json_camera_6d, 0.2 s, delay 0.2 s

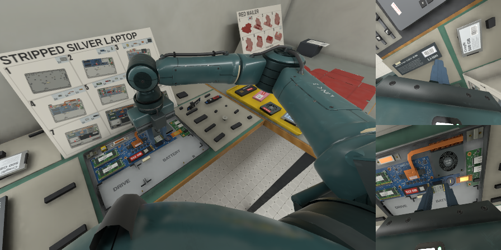R -93 37 458, 0 70 72, 79 -44 42, 29. L -462 122 287, 0 70 71, 5 -71 70, 0. Base. Head -20 46. Camera 401, 0 -70 -72
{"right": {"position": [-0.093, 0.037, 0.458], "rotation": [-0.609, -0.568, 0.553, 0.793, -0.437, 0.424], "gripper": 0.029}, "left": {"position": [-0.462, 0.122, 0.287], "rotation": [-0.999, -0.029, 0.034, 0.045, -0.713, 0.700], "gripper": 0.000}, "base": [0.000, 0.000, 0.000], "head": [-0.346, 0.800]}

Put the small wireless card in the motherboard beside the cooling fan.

{"right": {"position": [-0.094, 0.043, 0.465], "rotation": [-0.609, -0.571, 0.552, 0.794, -0.435, 0.426], "gripper": 0.018}, "left": {"position": [-0.461, 0.122, 0.287], "rotation": [-0.999, -0.029, 0.035, 0.045, -0.713, 0.700], "gripper": 0.000}, "base": [0.000, 0.000, 0.000], "head": [-0.346, 0.800]}
